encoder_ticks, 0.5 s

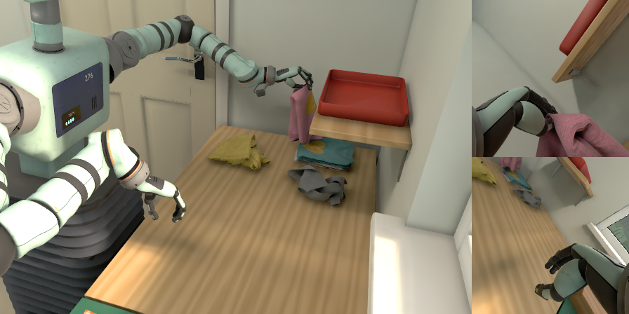R joints 58 63 -59 144 69 -98 101, 380 -127 152, 0 0 -100, 94 35 0, 30, tips 13 18 104, 18 61 105, 3 61 105. L joints 34 92 -45 103 145 48 -74, 591 505 251, 74 23 -63, -61 -16 -77, 0, tips 8 -38 102, 18 -44 105, 1 -48 106. Torso joints 228. Base. Camera 722 -738 723, -24 82 -52, 95 30 2
2708,2763,1380,3688,2831,928,3199,30,13,18,104,18,61,105,3,61,105,2435,3099,1538,3225,3694,2599,1202,0,8,-38,102,18,-44,105,1,-48,106,228,0,0,2048

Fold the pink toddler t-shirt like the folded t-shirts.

2708,2763,1380,3688,2831,927,3199,30,12,19,104,18,60,105,4,60,105,2437,3158,1540,3202,3770,2387,1280,0,16,-60,90,16,-26,96,4,-37,100,228,0,0,2048
